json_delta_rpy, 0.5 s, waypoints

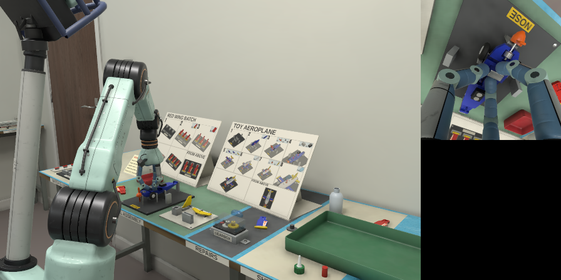R 406 345 66, 0 0 -100, -2 100 0, 12, tips 0 -11 146, 14 8 146, -13 7 146. Base. Camera -395 -713 518, 71 67 -21, 68 -73 -2

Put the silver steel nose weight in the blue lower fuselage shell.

{"arm": {"position": {"x": 0.2, "y": 0.1, "z": -0.4}, "grip": 0.18, "thumb": {"thumb_x": 0.0, "thumb_y": -8.0, "thumb_z": 0.0}, "index": {"index_x": 5.0, "index_y": 3.0, "index_z": 0.0}, "middle": {"middle_x": -6.1, "middle_y": 3.6, "middle_z": 0.8}}, "base": {"forward": 0.1, "left": -0.2, "turn_left": 0.0}}
